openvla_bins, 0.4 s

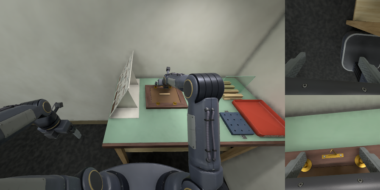R 168 -85 858, -1 6 100, 100 -1 1, 110. L -385 209 537, 0 70 72, 100 0 0, 110. Base. Head 0 46. Camera 1459, 0 -69 -72

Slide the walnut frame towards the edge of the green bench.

128 172 85 128 128 128 255 128 128 128 128 128 128 255 128 128 128 128 128
